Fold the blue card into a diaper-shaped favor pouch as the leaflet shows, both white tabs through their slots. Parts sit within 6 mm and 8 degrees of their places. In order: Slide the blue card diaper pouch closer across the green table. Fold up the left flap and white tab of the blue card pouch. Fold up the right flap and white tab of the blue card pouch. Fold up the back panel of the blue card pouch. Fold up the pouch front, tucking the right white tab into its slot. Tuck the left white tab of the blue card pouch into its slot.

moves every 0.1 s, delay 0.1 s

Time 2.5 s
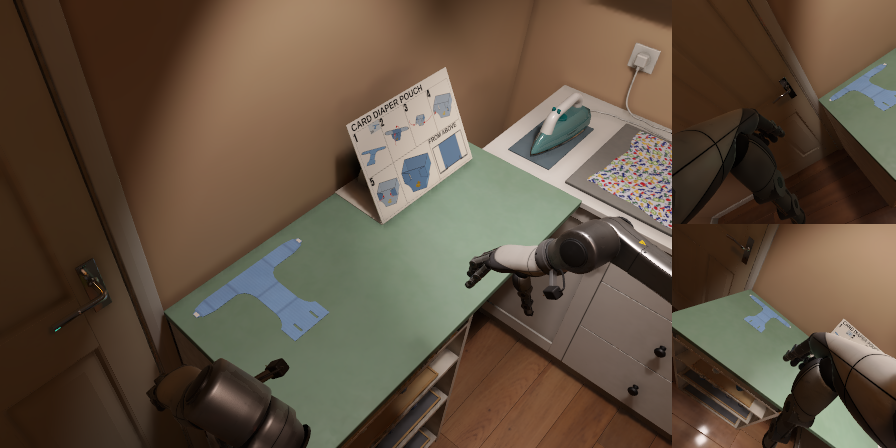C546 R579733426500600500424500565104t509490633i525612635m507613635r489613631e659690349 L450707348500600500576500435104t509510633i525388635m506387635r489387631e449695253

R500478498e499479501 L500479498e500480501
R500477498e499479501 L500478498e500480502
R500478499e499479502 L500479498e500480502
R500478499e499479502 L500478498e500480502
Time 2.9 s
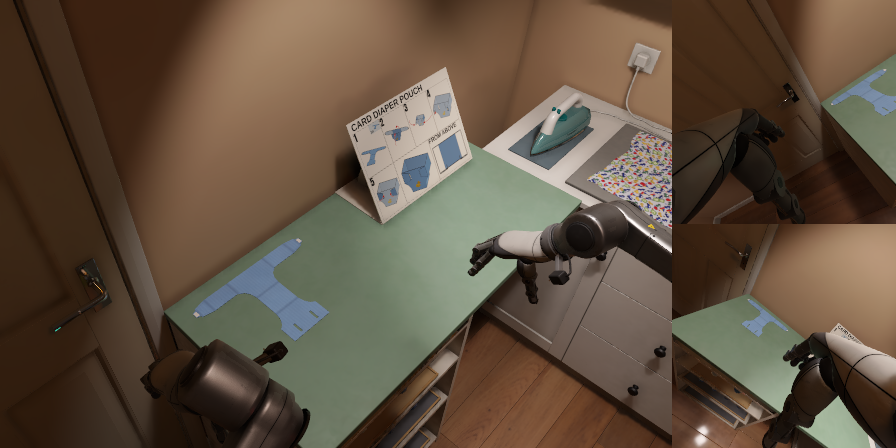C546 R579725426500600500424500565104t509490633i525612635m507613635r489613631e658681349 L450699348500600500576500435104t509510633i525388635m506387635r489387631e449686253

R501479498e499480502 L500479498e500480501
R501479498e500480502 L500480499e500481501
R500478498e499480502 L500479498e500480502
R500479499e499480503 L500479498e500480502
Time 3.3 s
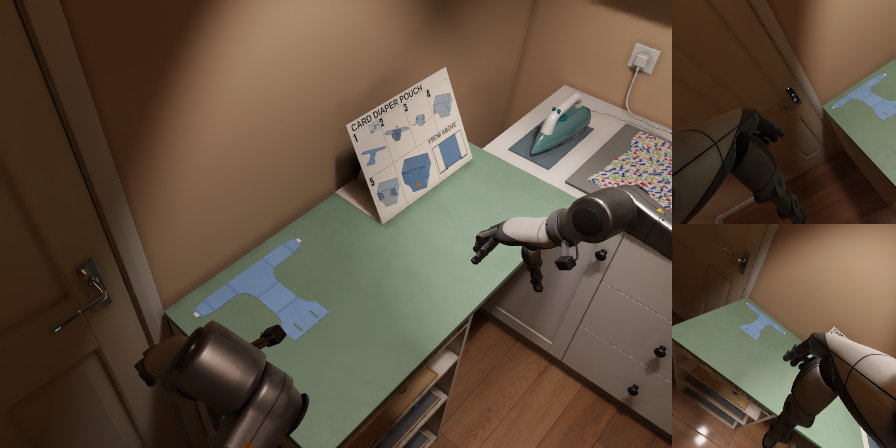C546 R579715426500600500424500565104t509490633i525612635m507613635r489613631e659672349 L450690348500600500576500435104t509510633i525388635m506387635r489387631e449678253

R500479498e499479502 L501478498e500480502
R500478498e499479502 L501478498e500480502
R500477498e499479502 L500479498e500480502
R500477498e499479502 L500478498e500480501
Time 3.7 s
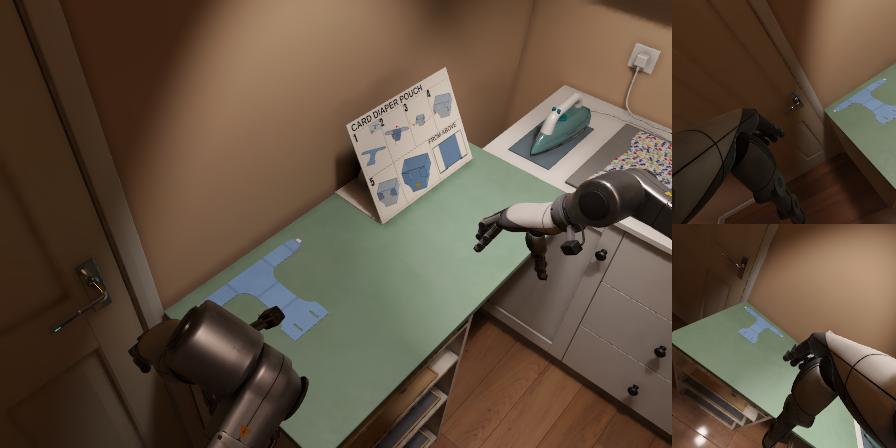C546 R579707426500600500424500565104t509490633i525612635m507613635r489613631e658664349 L450681348500600500576500435104t509510633i525388635m506387635r489387631e449669253

R500478498e499479502 L500478498e500479502
R501478498e499479502 L500478498e500479502
R501478499e499479502 L500478498e500479501
R500479499e499479502 L500479498e500480501
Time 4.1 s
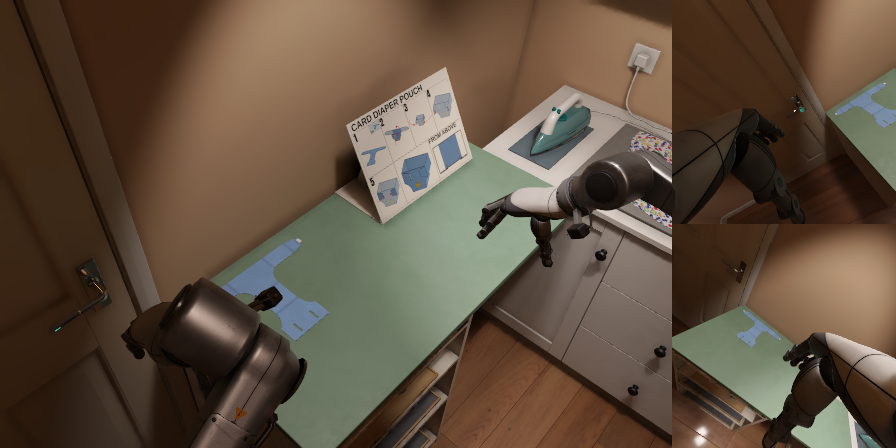C546 R579698426500600500424500565104t509490633i525612635m507613635r489613631e659655349 L450672348500600500576500435104t509510633i525388635m506387635r489387631e449660253

R500482498e500480503 L500482498e498482501
R500487498e501483503 L500488498e497485501
R500492498 L500493498
hold
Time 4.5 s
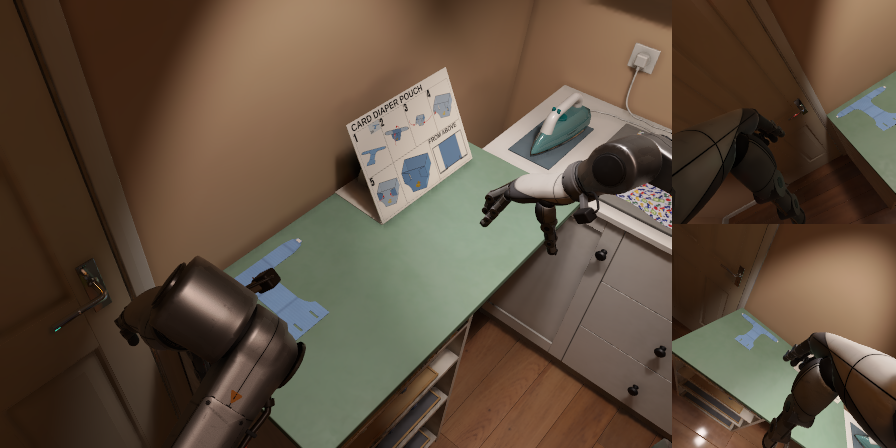C546 R579690426500600500424500565104t509490633i525612635m507613635r489613631e659646349 L450665348500600500576500435104t509510633i525388635m506387635r489387631e448652253

hold
hold
L501498498
hold
B500498500
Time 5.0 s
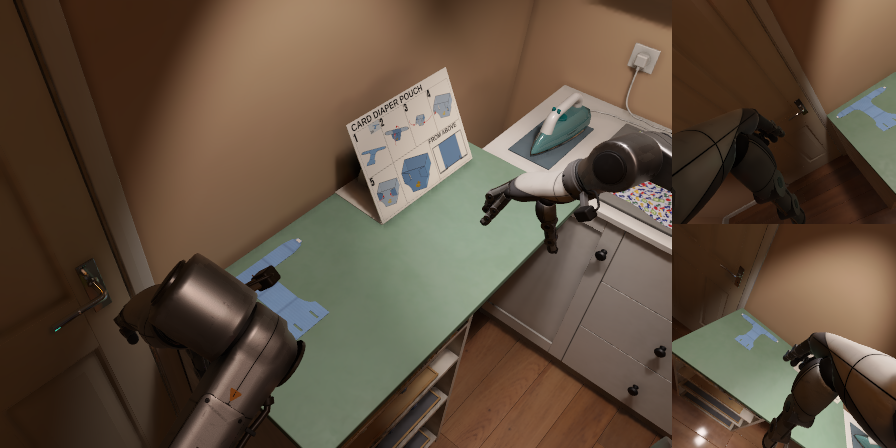C546 R579690426500600500424500565104t509490633i525612635m507613635r489613631e659646349 L450664348500600500576500435104t509510633i525388635m506387635r489387631e448651253

B502492499
B504482498
B505473497
B507464496
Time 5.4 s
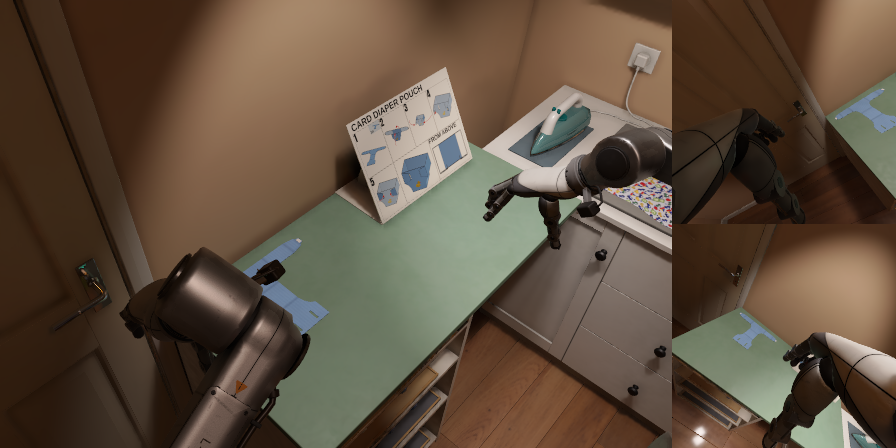C546 R580689428500600500424500565104t509490633i525612635m507613635r489613631e661646352 L451664350500600500576500435104t509510633i525388635m506387635r489387631e450651256

B509456495
B510449494
B511444493
B512439493
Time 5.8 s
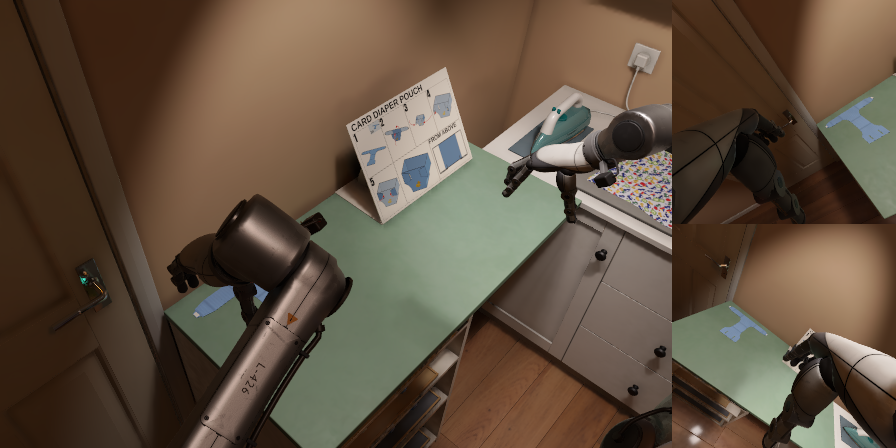C546 R594690447500600500425500566104t509490633i525612635m507613635r489613631e671646367 L464664372500600500575500434104t509510633i525388635m506387635r489387631e458651274

L501499499 B512436493
B512434493
B512435492
B512436492
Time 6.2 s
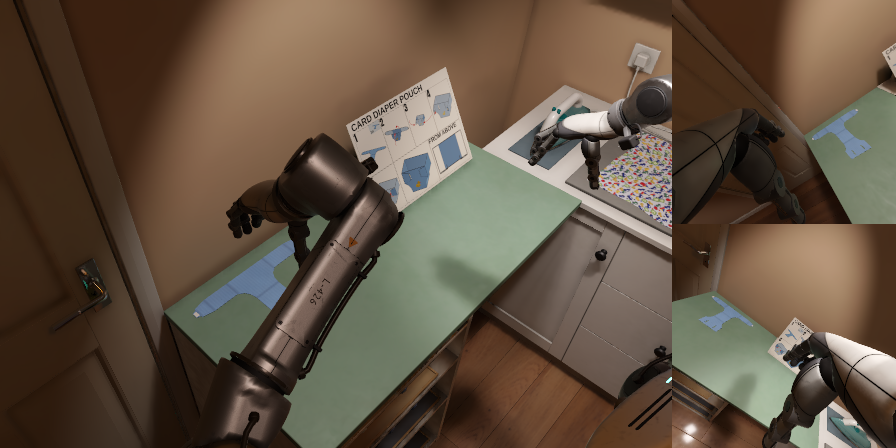C546 R612690471500600500426500568104t509490633i525612635m507613635r489613631e687646388 L480664399500600500574500432104t509510633i525388635m506387635r489387631e472651300

B512439493
B511444494
B510449494
B509456495
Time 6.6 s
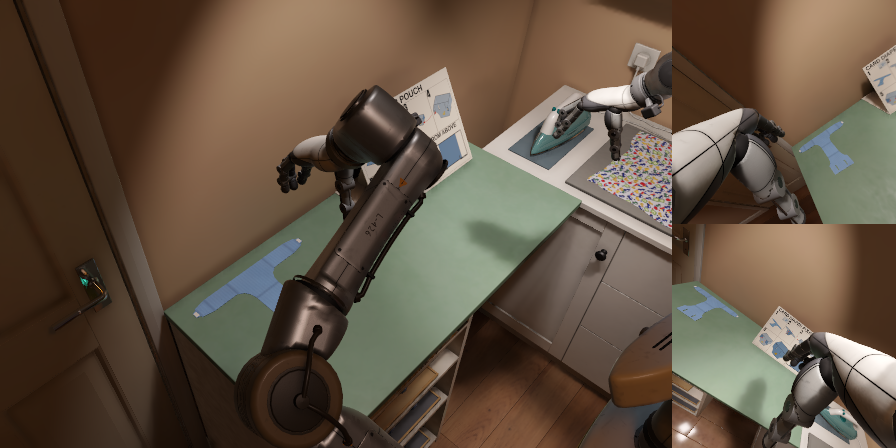C546 R629690492500600500428500569104t509490633i525612635m507613635r489613631e702646408 L496665423500600499572500431104t509510633i525388635m506387635r489387631e486651324

B507464496
B505473497
B504481498
hold
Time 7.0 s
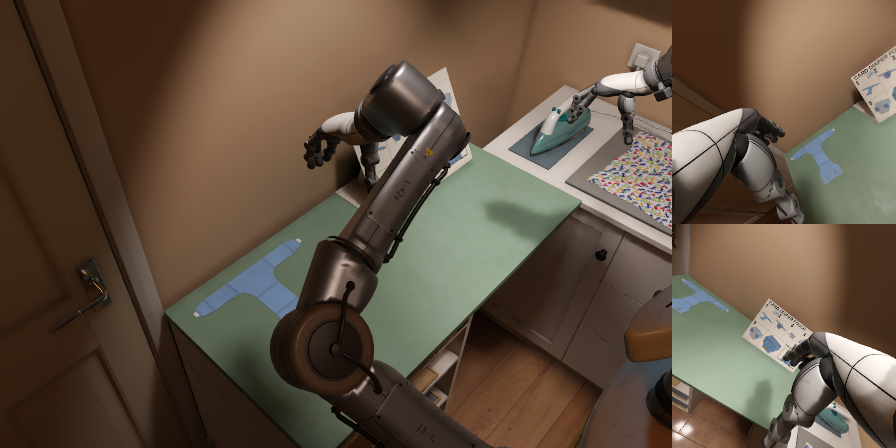C546 R639690504500600500429500570104t509490633i525612635m507613635r489613631e712646420 L505664436500600499572500430104t509510633i525388635m506387635r489387631e494651339

hold
hold
hold
hold
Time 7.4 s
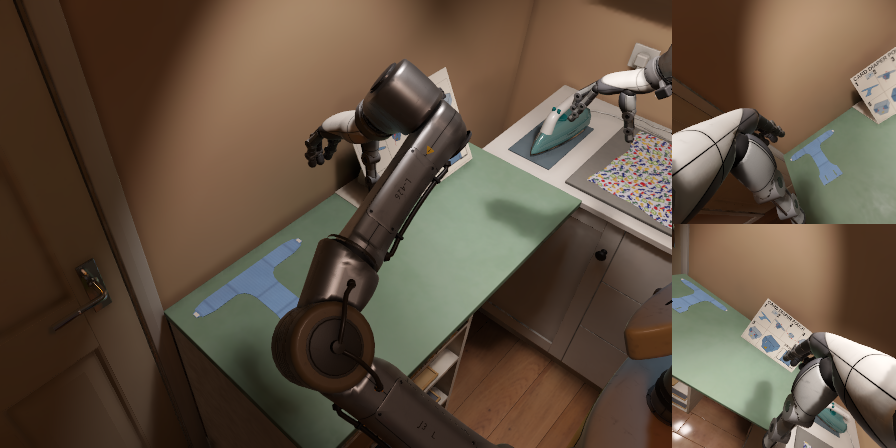C546 R638689504500600500429500570104t509490633i525612635m507613635r489613631e713646422 L504664436500600500571500430104t509510633i525388635m506387635r489387631e496651341

hold
hold
hold
hold
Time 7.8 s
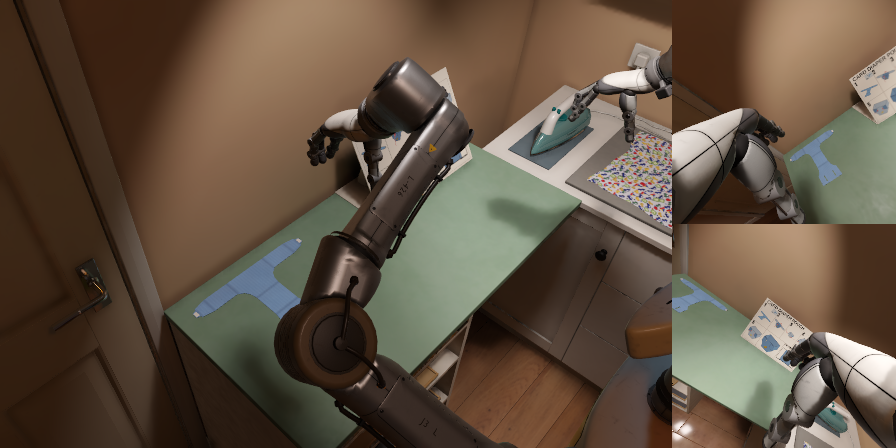C546 R639690505500600500429500570104t509490633i525612635m507613635r489613631e713646423 L505664437500600499571500430104t509510633i525388635m506387635r489387631e496651342

L500499497
R499501500500500501500
R496505502499499503500
R492509504499498506500
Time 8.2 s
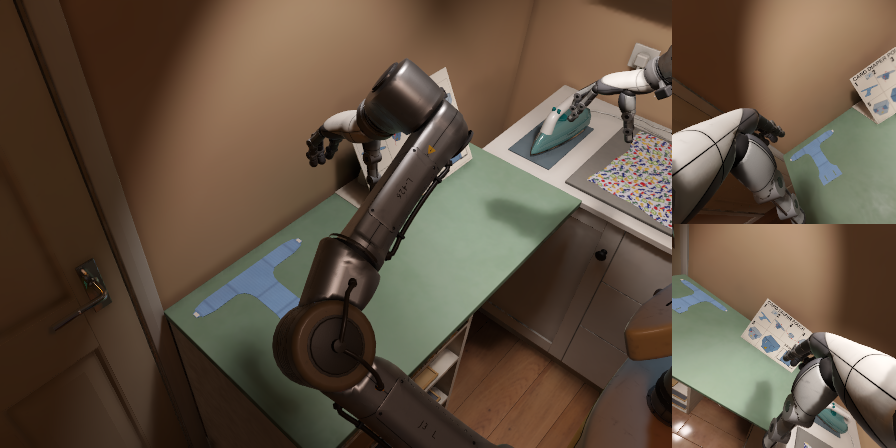C546 R638690505499600500429500570104t509490633i525612635m507613635r489613631e713646423 L505664437500600500571500430104t509510633i525388635m506387635r489387631e496651342

R487512505499497508500
R482516506498496510500
R476520507498495513500
R470523508498495515500
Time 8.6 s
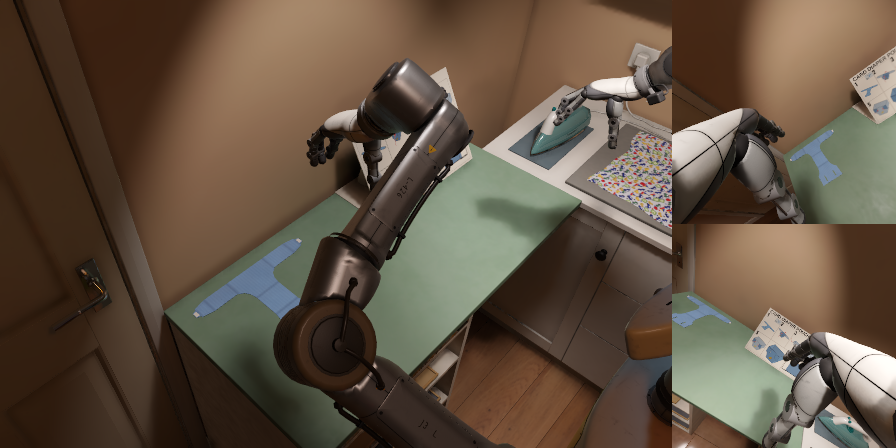C546 R632696508487599497426492566104t509490633i525612635m507613635r489613631e716652429 L505664437500600500571500430104t509510633i525388635m506387635r489387631e496651342

R464526508497495516500
R457528506496495517500
R450530503495495519500
R444532500495495519500
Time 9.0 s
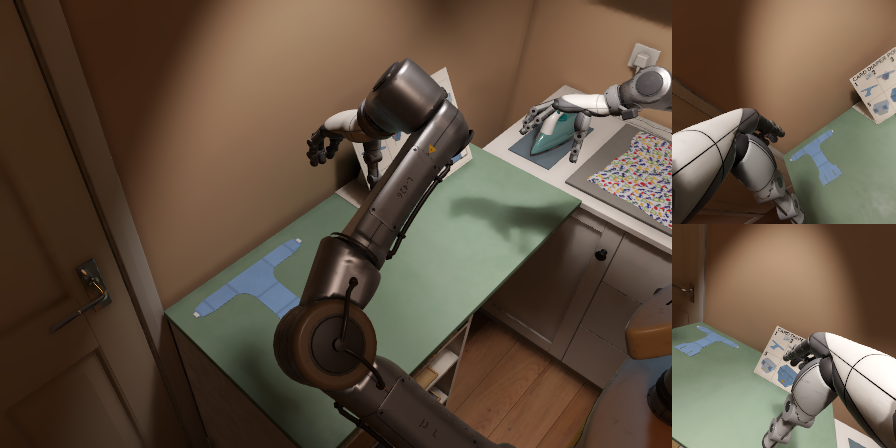C546 R615708512465593490424478561104t509490633i525612635m507613635r489613631e717665443 L505664437500600500571500430104t509510633i525388635m506387635r489387631e496651342

R437533496494496518500
R430533490493497517500
R425534483492497516500e467548547
R421534476492498514500e457545545
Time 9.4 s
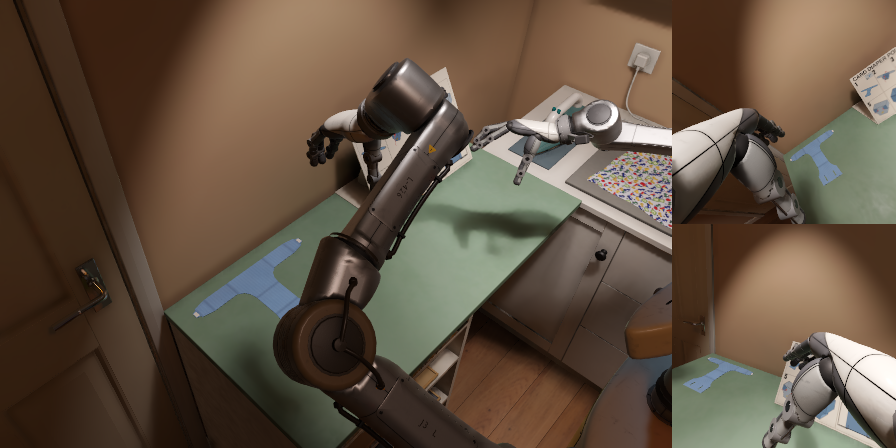C546 R587722509444580478428466560104t509490633i525612635m507613635r489613631e711683462 L505664437500600500571500430104t509510633i525388635m506387635r489387631e496651341

R417531469492499511500e450541542
R416529466492501509500
R416526465493503506500
R419524465494506503500e431532528
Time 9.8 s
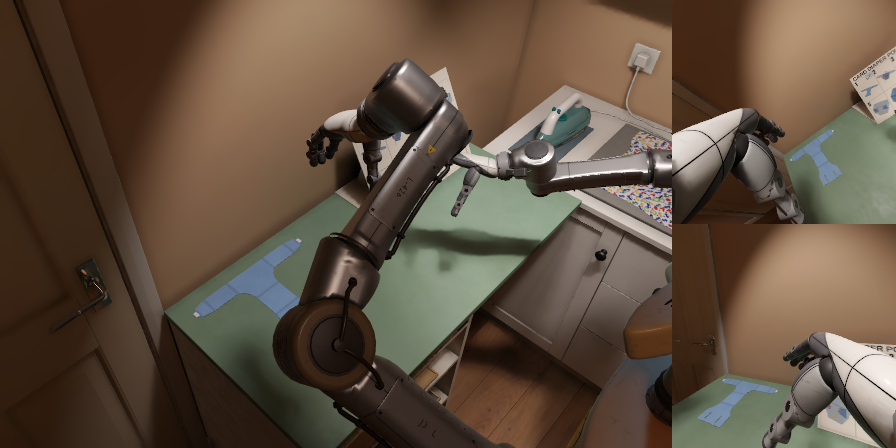C546 R552735498433567468432463563104t509490633i525612635m507613635r489613631e691700479 L505664437500600500571500430104t509510633i525388635m506387635r489387631e496651341

R423523464496508499500e427529521
R429527462497510494500e425527514
R435529458499510490500e420519508
R445531454501508486500e422513501
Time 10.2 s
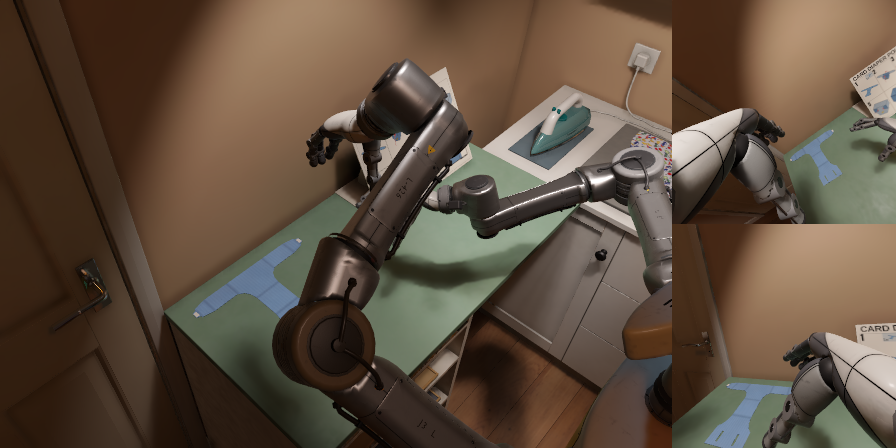C546 R523744485432567469437469571104t509490633i525612635m507613635r489613631e661712489 L505665437500600500571500430104t509510633i525388635m506387635r489387631e496651342

R455533450503506483500e425509495
R465536445505504480500e426508489
R475534444507502478500e432504485
R485531445509500478500e436501481
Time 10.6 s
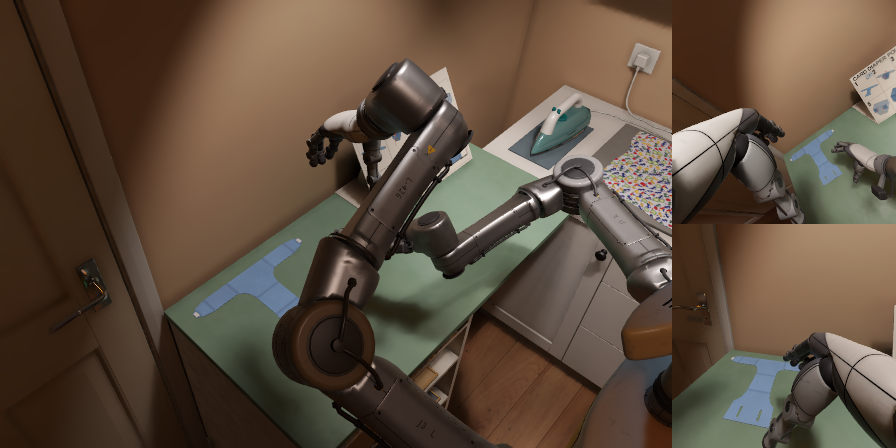C546 R504759466447581476438482576104t509490633i525612635m506613635r489613631e631716487 L505665437500600500571500430104t509510633i525388635m506387635r489387631e496651342

R494528447510499479500e442498479
R500524452510498480500e449498478 L501499499
R504519458510497482500e456498478
R507516465509497484500e462496479
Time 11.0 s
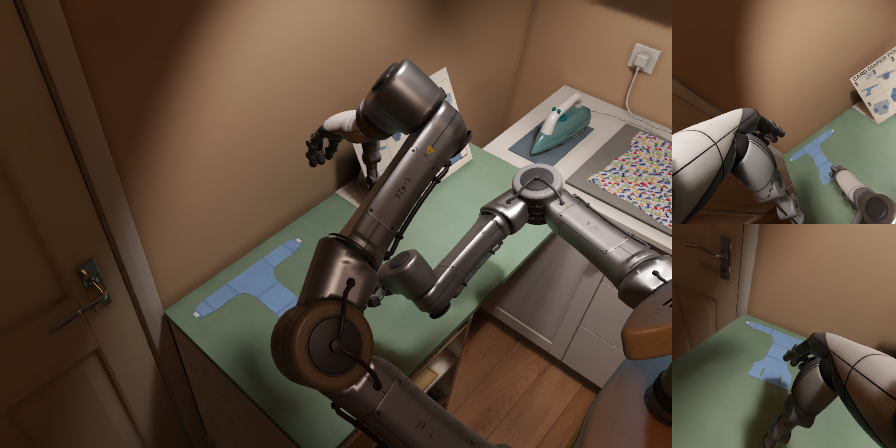C546 R501774442477597488432493573104t509490633i525612635m506613635r489613631e607716479 L505664437500600500571500430104t509510633i525388635m506387635r489387631e496651342

R508512471508497486500e470496482
R508509477507497488500e477498485
R506504484506498492500
R504502490503499495500
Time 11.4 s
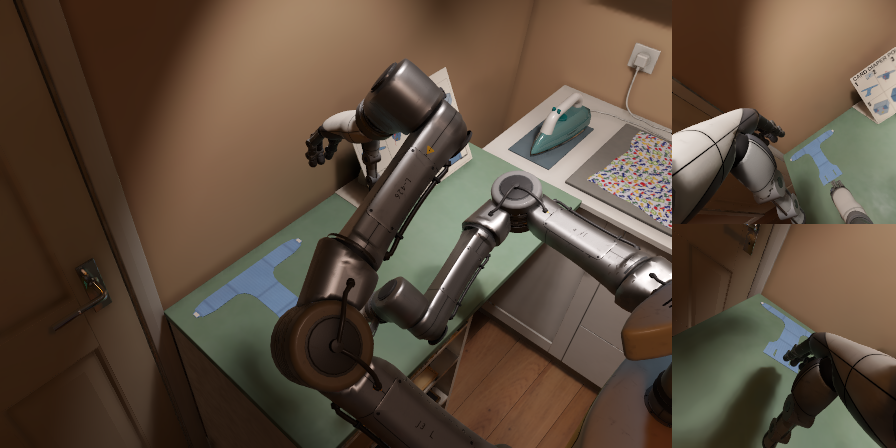C546 R505779432496600499428498570104t509490633i525612635m506613635r489613631e594715472 L505664437500600500571500430104t509510633i525388635m506387635r489387631e496651342

R502500495501499497500
hold
hold
hold
R501499500
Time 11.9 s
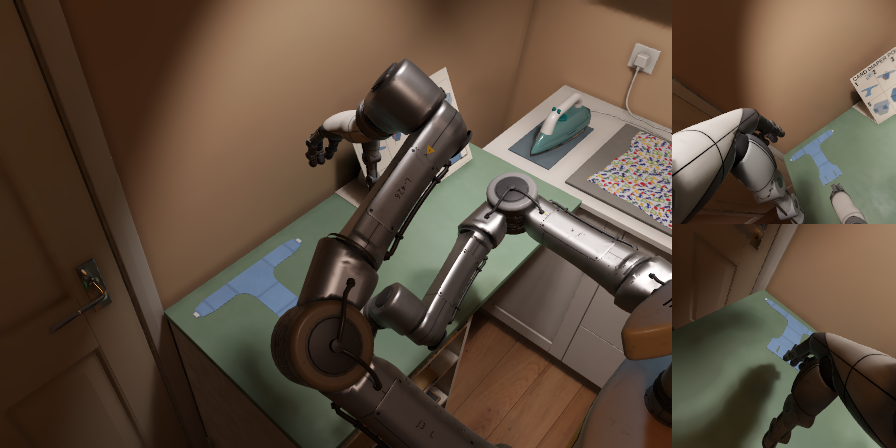C546 R506779430500600501428499569104t509490633i525612635m506613635r489613631e591714470 L505664437500600500571500430104t509510633i525388635m506387635r489387631e496651342

R502499500
R502498500
hold
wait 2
R497500503 L496510495503507500500t500498501i500502501m500502500r500503500
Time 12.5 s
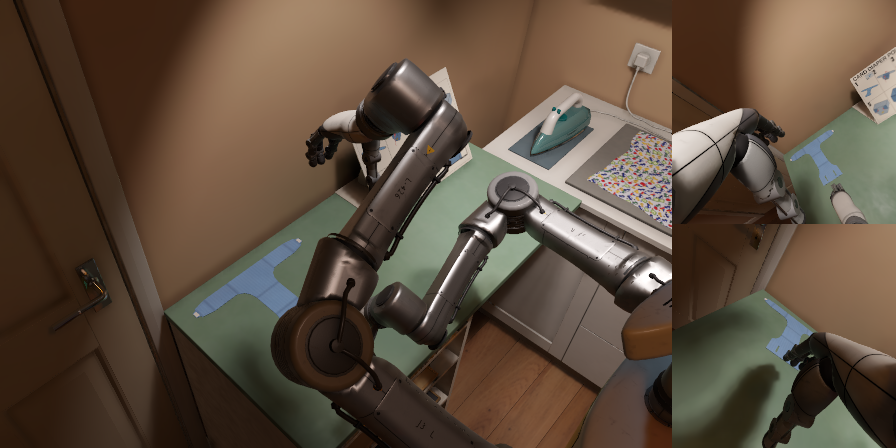C546 R506779430500600501428499569104t509490633i525612635m506613635r489613631e592714470 L505664437500600500571500430104t509510633i525388635m506387635r489387631e496651342

R493500508 L489522490505513500500t501494501i500506501m500506500r500506500
R488501511 L481535484506516500500t501491500i500509500m500509500r500509500
R485501513 L478541482507516500500t502490500i500508499m500510500r500510500
R484501515 L477545481507516500500t502491500m500510500r500510500
